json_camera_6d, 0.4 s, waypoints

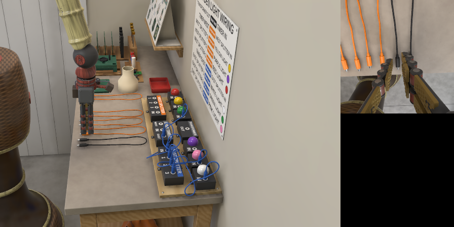R -303 49 1399, -9 86 50, 16 51 -85, 19. Base. Camera 831, 5 -86 -51
{"arm": {"position": [-0.303, 0.049, 1.399], "rotation": [0.984, -0.002, 0.179, 0.155, 0.509, -0.846], "gripper": 0.019}, "base": [0.000, 0.000, 0.000]}

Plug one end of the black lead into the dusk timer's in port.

{"arm": {"position": [-0.306, 0.089, 1.422], "rotation": [0.984, -0.002, 0.180, 0.156, 0.509, -0.847], "gripper": 0.019}, "base": [0.000, 0.000, 0.000]}
